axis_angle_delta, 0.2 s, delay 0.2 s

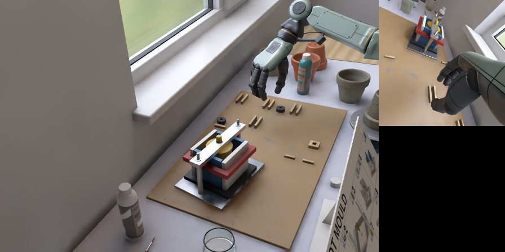R 567 -60 881, 2 2 -100, 60 80 3, 45, tips 19 24 149, 31 88 150, 8 88 150, -13 48 79. Camera 320 1020 1478, 38 -75 -55, -91 -41 -7

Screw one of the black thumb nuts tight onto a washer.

position: -1.4 -7.5 -4.3; rotation: -0.19 0.27 0.94 3.1; gripper: 4.4; thumb: 0.0 0.1 0.0; index: 0.0 0.0 0.0; middle: 0.0 0.0 0.0; ring: 0.0 0.0 0.0
